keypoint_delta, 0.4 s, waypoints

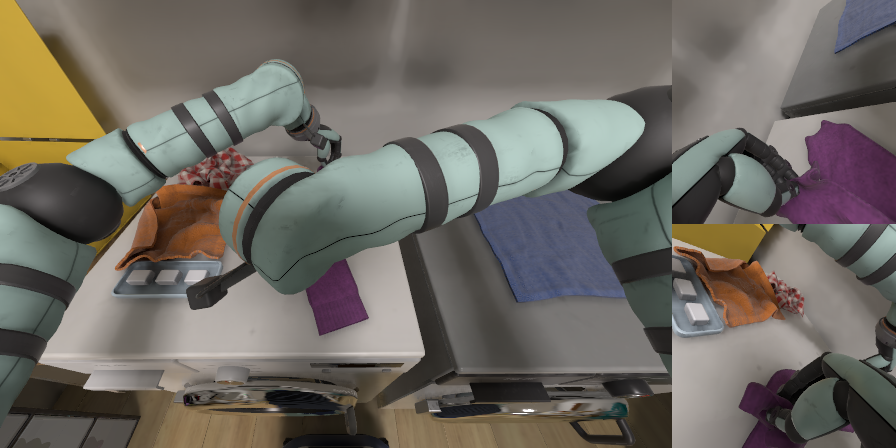R -74 290 191, -1 100 0, -33 0 94, 0, tips 14 35 103, 17 48 105, 4 47 104. L -17 290 438, 0 100 0, -61 0 -79, 0, tips 13 -38 102, 18 -47 104, 5 -46 104. Base. Head 0 30. Camera 461, 0 74 68, 100 0 0

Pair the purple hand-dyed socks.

R530522491500499505503500496t503527485i500480491m500491496 L530522491501500500501500500t504475485i499520490m500508496
